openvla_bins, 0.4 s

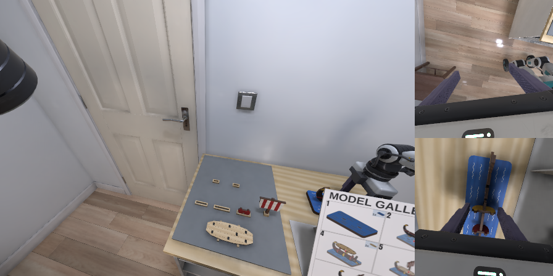R 575 262 566, 0 82 57, -25 55 -80, 72. L -527 120 221, 0 82 57, 99 -6 9, 128. Base. Camera 593, 0 -82 -57

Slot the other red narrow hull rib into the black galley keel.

128 112 118 128 128 128 143 128 128 128 128 128 128 255 128 128 128
